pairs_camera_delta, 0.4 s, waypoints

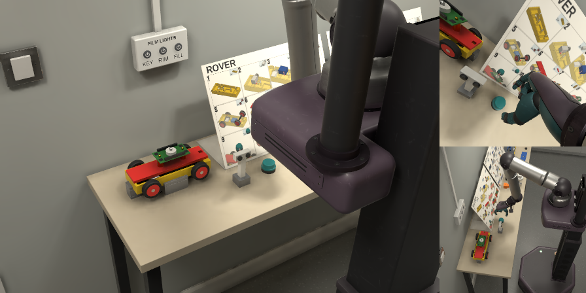R 140 -4 1395, 1 82 57, -51 -49 71, 42, tips 15 8 125, 15 86 125, 6 43 74, -10 41 66, -21 39 59. Base. Camera 884, -1 -82 -57

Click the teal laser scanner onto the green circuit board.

position x=+0 y=+2 z=+2 rotation rx=+0.4 ry=+0.2 rz=+0.0 grip=+1 thumb thumb_x=+0 thumb_y=+0 thumb_z=+0 index index_x=+0 index_y=+0 index_z=+0 middle middle_x=+0 middle_y=+0 middle_z=+0 ring ring_x=+0 ring_y=+0 ring_z=+0 little little_x=+0 little_y=+0 little_z=+0 | base forward=+0 left=+0 turn_left=+0.0
